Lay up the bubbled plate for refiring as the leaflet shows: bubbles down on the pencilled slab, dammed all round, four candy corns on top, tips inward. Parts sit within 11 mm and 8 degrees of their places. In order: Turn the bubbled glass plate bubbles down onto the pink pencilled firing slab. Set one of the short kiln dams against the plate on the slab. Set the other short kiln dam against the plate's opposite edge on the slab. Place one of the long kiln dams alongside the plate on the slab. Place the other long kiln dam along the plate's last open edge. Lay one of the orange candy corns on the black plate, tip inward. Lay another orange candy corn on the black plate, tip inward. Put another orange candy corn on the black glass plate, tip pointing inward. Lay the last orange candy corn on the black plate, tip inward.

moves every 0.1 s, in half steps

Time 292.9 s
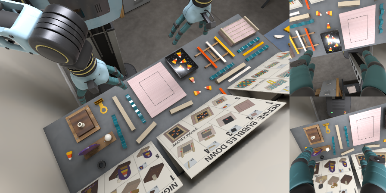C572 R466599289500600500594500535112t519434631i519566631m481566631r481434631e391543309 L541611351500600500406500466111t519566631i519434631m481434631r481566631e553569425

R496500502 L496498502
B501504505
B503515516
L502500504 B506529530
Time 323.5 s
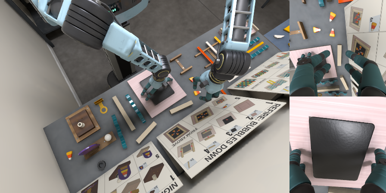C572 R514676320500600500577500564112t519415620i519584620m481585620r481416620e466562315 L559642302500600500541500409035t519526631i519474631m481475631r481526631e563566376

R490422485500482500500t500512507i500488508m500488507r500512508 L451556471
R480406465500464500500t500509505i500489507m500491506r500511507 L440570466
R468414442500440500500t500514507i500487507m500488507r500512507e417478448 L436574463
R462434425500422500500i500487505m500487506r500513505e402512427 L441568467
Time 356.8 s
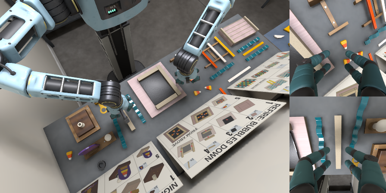C572 R470660286500600500416500446035t519474631i519525631m481526631r481474631e400575294 L552662326530594514595469507035t518525631i519474631m481474631r481526631e565570377

L514510502483444484500
L512514501486456487500
L510518502490468489500
L506514504e500516496
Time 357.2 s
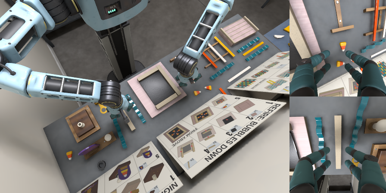C572 R470660286500600500416500446035t519474631i519525631m481526631r481474631e400575294 L554664326534593516586463535035t518525631i519474631m481474631r481526631e564571375

L502508504496492497500
hold
hold
hold
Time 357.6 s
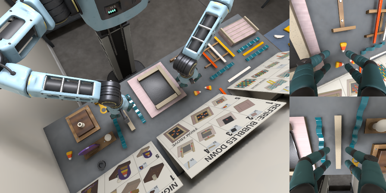C572 R470660286500600500416500446035t519474631i519525631m481526631r481474631e400575294 L555665326534593516584462538035t518525631i519474631m481474631r481526631e564572375

hold
hold
R501498502
R502498504
hold
R502498504
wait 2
R499514503
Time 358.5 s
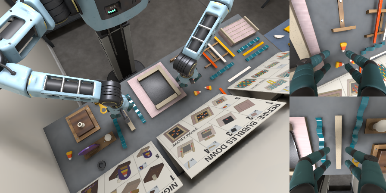C572 R471660286500600500416500446035t519474631i519525631m481526631r481474631e400575294 L555665326534593516584462538035t518525631i519474631m481474631r481526631e564572375

R498532505
R496554506
R496566509e510538493
R496566506e510544493
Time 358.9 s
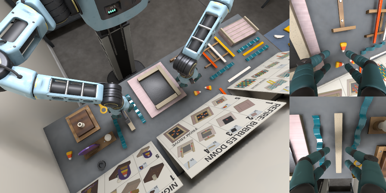C572 R470667287500600500416500446035t519474631i519525631m481526631r481474631e402578293 L555665326534593516584462538035t518525631i519474631m481474631r481526631e564572375

R496560506e511542495
R498548505e513532495
R498538505
R499522503
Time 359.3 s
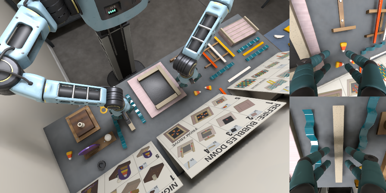C572 R470676287500600500416500446035t519474631i519525631m481526631r481474631e403584292 L555665326534593516584462538035t518525631i519474631m481474631r481526631e564572375

hold
hold
hold
hold
Rt500504500i500495500m500494500r500505500
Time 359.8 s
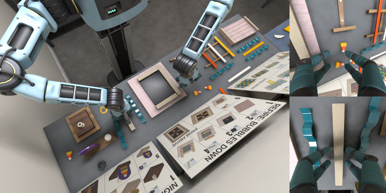C572 R470677287500600500416500446035t519474631i519525631m481526631r481474631e403584292 L555665326534593516584462538035t518525631i519474631m481474631r481526631e564572375

hold
Rt500504500i500495500m500494500r500505500
Rt500504500i500495500m500494500r500505500
Rt500504501i500495500m500499500r500505500
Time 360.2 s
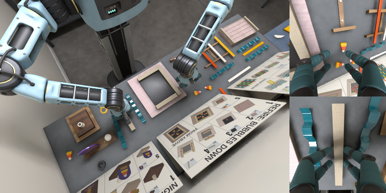C572 R470677287500600500416500446025t519479631i519520631m481520632r481480631e403584292 L555665326534593516584462538035t518525631i519474631m481474631r481526631e564572375

Rt500504501i500494500r500505500
Rt500505500i500494500r500505500
Rt500506500i500499500r500500499
Rt500504498i500493497m500493498r500506498
Rt500509496i500483493m500485494r500514494
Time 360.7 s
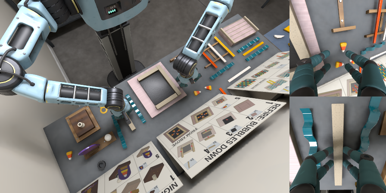C572 R470677287500600500416500446018t519484632i519518632m481519631r481483631e403584292 L555665326534593516584462538035t518525631i519474631m481474631r481526631e564572375

Rt500514493i500475488m500477490r500522490
Rt500515493i500475488m500478490r500522490
R502488504t500514494
R503474505
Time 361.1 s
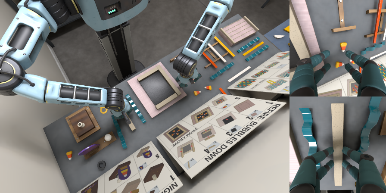C572 R470677287500600500416500446016t519485630i519517631m481517631r481485630e403584292 L555665326534593516584462538035t518525631i519474631m481474631r481526631e564572375

R514458515i500476489
R536446531
R560446552500498500500
R583454570
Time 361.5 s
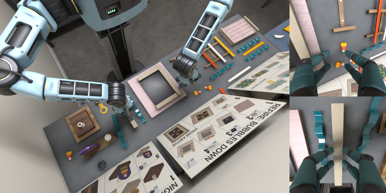C572 R474670291501600500416500446016t519485630i519517631m481517631r481485630e405582292 L554665326534593516584462538035t518525631i519474631m481474631r481526631e564572375

R591466577
R592476579e598490495
R582482573
R570486563
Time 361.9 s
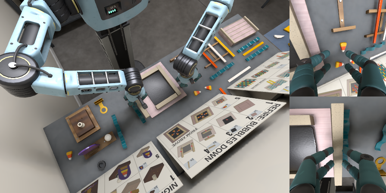C572 R489666302500600500416500446016t519485630i519517631m481517631r481485630e420580291 L555665326534593516584462538035t518525631i519474631m481474631r481526631e564572375

R556490552
R542492539
R529494526
R515496517500498500500
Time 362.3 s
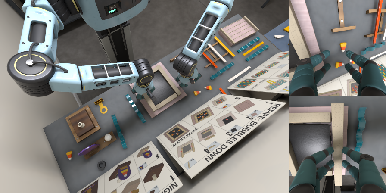C572 R497665309500600500416500446016t519485630i519517631m481517631r481485630e428580291 L555665326534593516584462538035t518525631i519474631m481474631r481526631e564572375

hold
hold
hold
hold
R496510497
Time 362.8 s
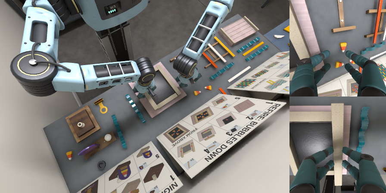C572 R498665310500600500417500445016t519485630i519517631m481517631r481485630e430580292 L555665326534593516584462538035t518525631i519474631m481474631r481526631e564572375

R495524496501502497500
R495538496
R499542498
R502536504500500500500
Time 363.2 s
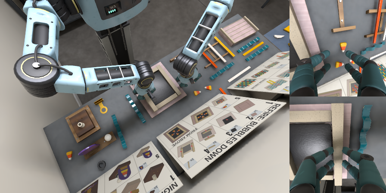C572 R497670309500600501416501446016t519485630i519517631m481517631r481485630e430583291 L555665326534593516584462538035t518525631i519474631m481474631r481526631e564572375

R503526505
R503516505
hold
hold
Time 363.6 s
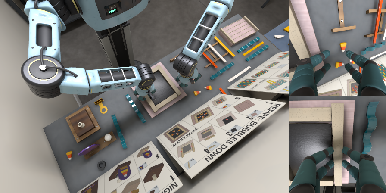C572 R498674309500600501416501446016t519485630i519517631m481517631r481485630e431585292 L555665326534593516584462538035t518525631i519474631m481474631r481526631e564572375

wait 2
Rt500507497i500487495m500489496r500511496
Rt500501500i500501500m500499500r500499500
Rt500498500i500502500m500502500r500498500
Rt500496500i500504500m500504500r500496500
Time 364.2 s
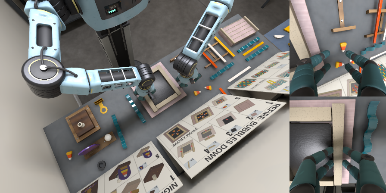C572 R498674310500600501416501446019t519484631i519519631m481518631r481483631e431585292 L555665326534593516584462538035t518525631i519474631m481474631r481526631e564572375

Rt500492500i500507500m500508500r500493500
Rt500492500r500493500
Rt500495500m500504500
hold
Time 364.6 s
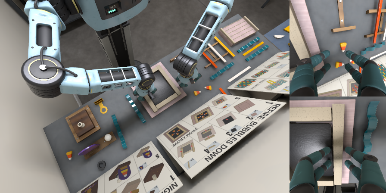C572 R498673310500600501416501446034t519475631i519525632m481525631r481476631e431585292 L555665326534593516584462538035t518525631i519474631m481474631r481526631e564572375

hold
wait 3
Lt500515501i500503501m500503501r500509501
Lt500516501i500509498m500509498
Lt500516501i500509498r500509501
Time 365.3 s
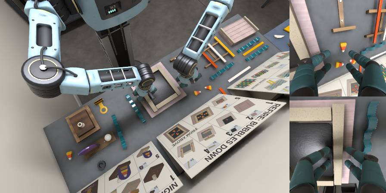C572 R498674310500600501416501446035t519475631i519526632m481525631r481475631e431585292 L555665326534593516584462538043t518537632i519477631m481477632r481531632e564572375

Lt500516499i500509498m500509498r500509500
Li500509497m500509497r500509500
Li500508497m500509497r500509500
Li500508497m500508497r500509500
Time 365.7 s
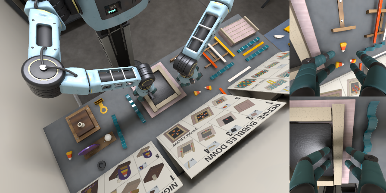C572 R498674310500600501416501446035t519475631i519526632m481525631r481475631e431585292 L555665326534593516584462538047t518552631i519488628m481488628r481541632e564572375

Li500508496m500508496r500509499
Li500508496m500508496r500509499
Li500508496m500508496r500509498
Li500508496m500508496r500509498
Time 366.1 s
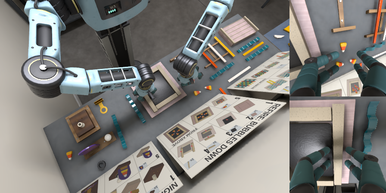C572 R498674310500600501416501446035t519475631i519526632m481525631r481475631e431585292 L555665326534593516584462538039t518552631i519497624m481497624r481551632e564572375

Li500507496m500508496r500509498
Li500507495m500507495r500509497
Li500507496m500507495r500509497
R499486503 L499508503i500506497m500507495r500509497
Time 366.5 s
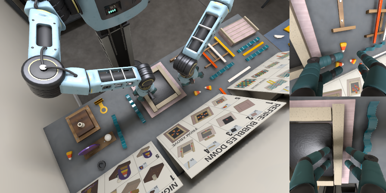C572 R498674310500600501416501446035t519475631i519526632m481525631r481475631e431585292 L555665326534593516584462538031t518552631i519505619m481505619r481561629e564572375

R499464503 L499522503m500507495r500509497
R495434498 L499532503m500506494e504536495
R488402495499500498500 L499534503m500506494r500506498e507544496
R470388481500502496500 L499528503m500506494
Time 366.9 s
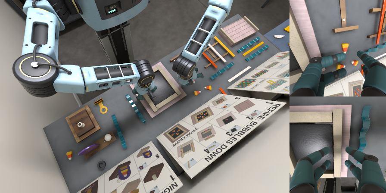C572 R497665309501600500416501446035t519475631i519526632m481525631r481475631e428581291 L555669326534593516584462538027t518552631i519509617m481513613r481570626e564576375

R446388465503506492500 Lm500506494r500504499
R418408445504508491500 Lm500505494r500504499
R395434430507512487500e349488516 Lm500504495
R381458421506512486500e340504530 Lm500502496r500503499
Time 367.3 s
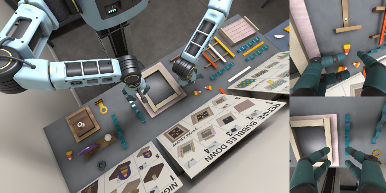C572 R487649302506600502414506449035t519475631i519526632m481525631r481475631e410575292 L555671326534593516584462538027t518552631i519509617m481519606r481575625e565578375

R375474418508514485500e338518544 Lm500501497r500504499
R374482416508514485500 Lm500501497
R374484416508514485500 Lm500501497r500504498
R374486416508512485500 Lm500501497r500504498
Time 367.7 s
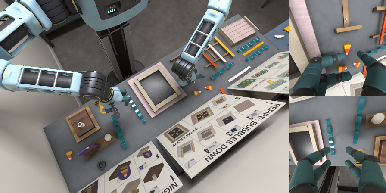C572 R468646288516599505412517456035t519475631i519526632m481525631r481475631e384579300 L555671326534593516584462538027t518552631i519509617m481520603r481579623e565578375

R371486415506512486500 Lm500501497r500504498
R371486415506512486500 Lm500501497
R371486415508514485500 Lm500500497r500503498
R375486418509514487500 Lm500500497r500503498
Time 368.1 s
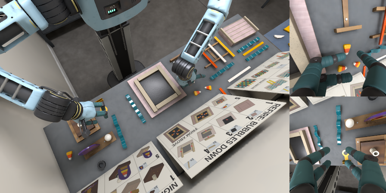C572 R448643274526596508411527463035t519475631i519526632m481525631r481475631e369585312 L554671326534593516584462538027t518552631i519509617m481521599r481583621e565578375

R381486421509512487500 Lm500500497
R392488429507510487500 Lm500500497r500502499
R407490440506510490500 Lm500500497r500502499
R424490451504508491500 Lm500500497
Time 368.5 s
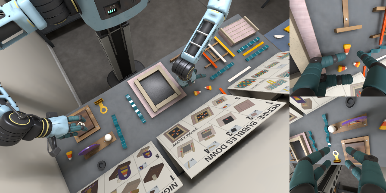C572 R430641262534594511411535470035t519475631i519526632m481525631r481475631e364587317 L554671326534593516584462538027t518552631i519509617m481521596r481585620e565578375

R442492465504506494500 Lm500500497r500502499
R460494475 Lm500500497r500502499
Lm500500497r500502499
Lm500500497r500503498
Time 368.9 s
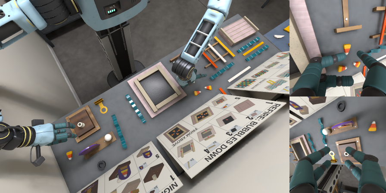C572 R422640257537592512412539473035t519475631i519526632m481525631r481475631e364587318 L554671326534593516584462538027t518552631i519509617m481521592r481588618e565578375

Lm500500497r500503498
Lm500500497r500503498
Lm500500497r500502498
L502502504m500500498
L508518507r500501499
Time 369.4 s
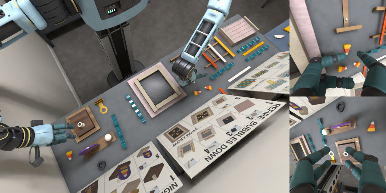C572 R422640257537592512412538473035t519475631i519526632m481525631r481475631e364587318 L555671326534593516584462538027t518552631i519509617m481521588r481591616e565578375

L517538511m500500498e509534504
L525556514e514550511
Re503500496 L528564515e515560512
L525560514m500500498e510554511
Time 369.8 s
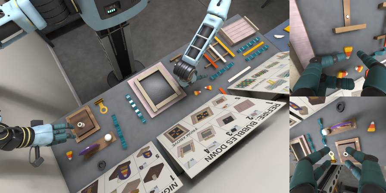C572 R422640257537592512412538473035t519475631i519526632m481525631r481475631e364587318 L558679328534593516584462538027t518552631i519509617m481521586r481592615e567585376

L520546512e507544510
Re501502497 L512530510e504530507
hold
hold
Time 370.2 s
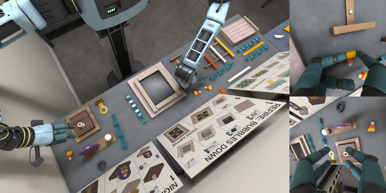C572 R422640257537592511412538473035t519475631i519526632m481525631r481475631e364587318 L560685329534593516584462538026t518552631i519510616m481521585r481592615e568590377

Li500498502
Li500497502
hold
Lt500493500
Lt500493501
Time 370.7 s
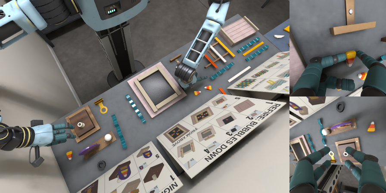C572 R422640257537592511412538473035t519475631i519526632m481525631r481475631e364587318 L560685329534593516584462538023t518549631i519510616m481521585r481592615e568590377

Lt500493501i500498502
Lt501493500
Lt501493500i500499501
hold
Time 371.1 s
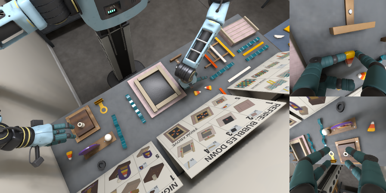C572 R422640257537592511412538473035t519475631i519526632m481525631r481475631e364587318 L560685329534592516584462538019t519545631i519509616m481521585r481592615e568590377

Li500501500
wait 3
L501498502
L501496502i500502500
L501494502
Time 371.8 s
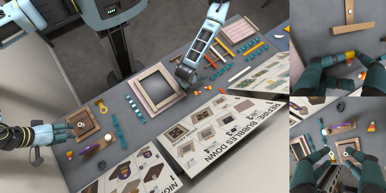C572 R422640257537592512412538473035t519475631i519526632m481525631r481475631e364587318 L560684329534593516584462538019t519545631i519509617m481521585r481592615e568590377

L501490502i500502500
L501486502i500502500
L499478503
L499464503500502500500
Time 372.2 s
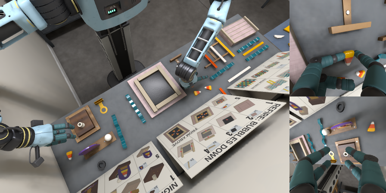C572 R422640257537592512412538473035t519475631i519526632m481525631r481475631e364587318 L560682329534593516584462538020t519544631i519508619m481521585r481592615e569589378

L493450504501506502500
L475440504501524506500
L455440505504542512500
L436452506503558514500
